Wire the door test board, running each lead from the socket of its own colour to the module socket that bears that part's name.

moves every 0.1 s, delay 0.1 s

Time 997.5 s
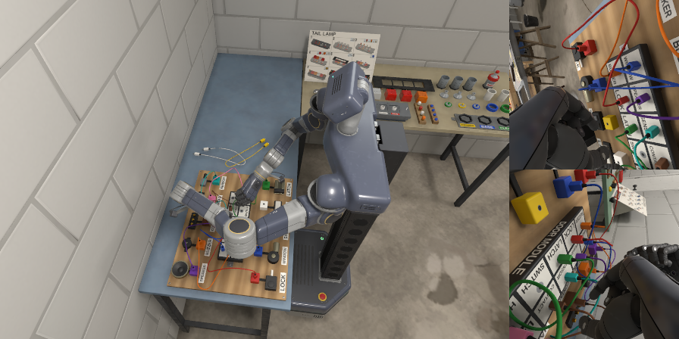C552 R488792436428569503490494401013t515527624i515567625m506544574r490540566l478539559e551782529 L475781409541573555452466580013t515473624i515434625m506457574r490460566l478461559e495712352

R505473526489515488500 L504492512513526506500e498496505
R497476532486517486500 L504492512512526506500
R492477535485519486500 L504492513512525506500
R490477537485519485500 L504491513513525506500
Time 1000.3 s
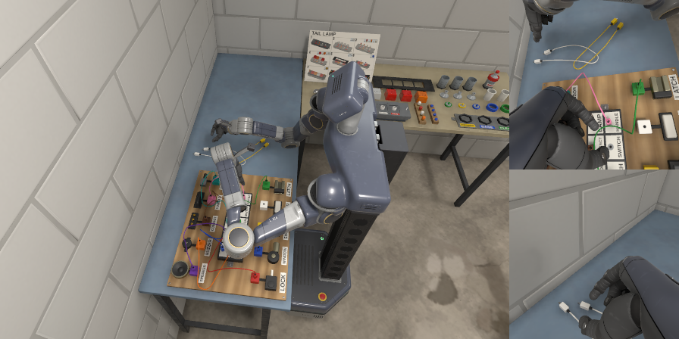C552 R455780516443582493479494598013t515527624i515567625m506544574r490540566l478539559e548786519 L492764442529592476523468408013t515473624i515434625m506457574r490460566l478461559e494723354

R486524525495522509500 L516498524510519520500
R490529513497516506500 L515499523510519519500
R493533500499510504500e500502494 L515499523510519519500e497502507
R496536491499506502500e502504491 L515499522510518520500e497501507
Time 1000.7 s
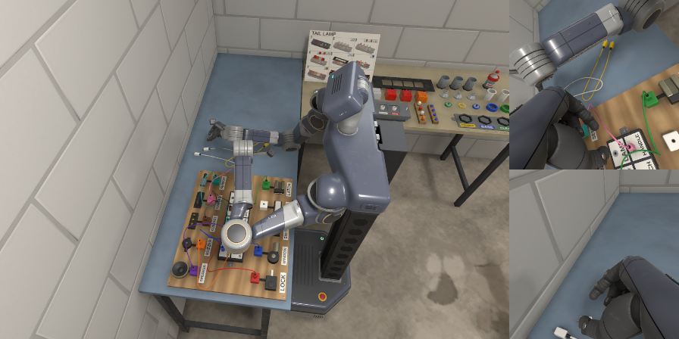C552 R448792525434575506509500600013t515527624i515567625m506544574r490540566l478539559e548788515 L497764453494599487501487401013t515473624i515434625m506457574r490460566l478461559e492724358

R499534488500504500500e502504489 L515500522510519520500e497504507
R500526489500503499500e500502493 L515500522510519519500e498506508
R500516493 L514500522510519519500
R501508496 L514501521510518519500
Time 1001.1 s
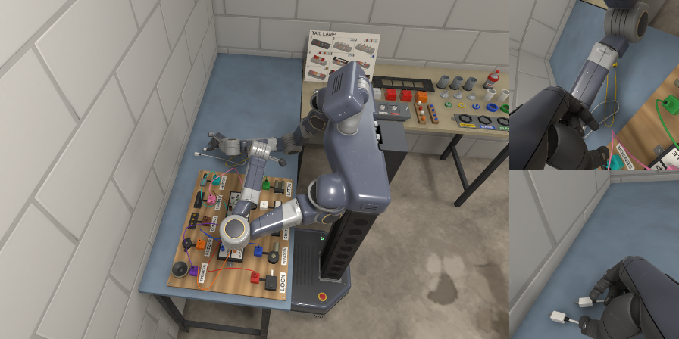C552 R447805521434574510515500599013t515527624i515567625m506544574r490540566l478539559e549789512 L502763464463593508474498403013t515473624i515434625m506457574r490460566l478461559e491725361

R501502498 L513501519509516517500
L510500514507513513500
R501499500 L506500509504509508500
L503500504502504504500
